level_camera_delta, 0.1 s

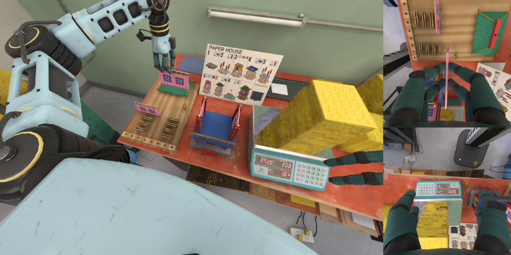R 360 273 39, 0 100 0, -98 0 22, 112, tips 19 -66 131, 19 66 131, -19 66 131, -19 -66 131. L -105 343 480, -1 100 -2, 28 2 96, 0, tips 19 7 130, 19 -7 131, -19 -8 130, -19 6 130. Base. Head 25 60. Camera 1469, 0 87 50, 100 0 0

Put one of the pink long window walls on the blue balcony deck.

R500500500500500500500t500500500i500500500m500500500r500500500 L563471485500500500500t500482490i500530480m500527482r500471480 B500500500
